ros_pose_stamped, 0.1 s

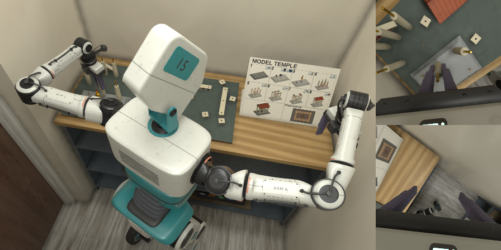R 442 -492 1119, 7 -6 -100, -64 -76 0, 128. L 254 560 977, 10 -1 -99, -10 -99 0, 22. Base. Camera -369 -391 2030, 51 34 -79, 57 -82 2
right_pose: {position: {x: 0.4415, y: -0.4917, z: 1.1191}, orientation: {x: 0.938, y: -0.343, z: 0.045, w: 0.016}}
right_gripper: {position: 0.1280}
left_pose: {position: {x: 0.2539, y: 0.5597, z: 0.9774}, orientation: {x: 0.997, y: -0.050, z: 0.052, w: 0.002}}
left_gripper: {position: 0.0215}
base: {forward: 0.0000, left: 0.0000, turn_left: 0.000}

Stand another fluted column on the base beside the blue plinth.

left_pose: {position: {x: 0.2539, y: 0.5597, z: 0.9754}, orientation: {x: 0.997, y: -0.051, z: 0.051, w: 0.003}}
left_gripper: {position: 0.0125}
base: {forward: -0.0001, left: 0.0000, turn_left: 0.000}
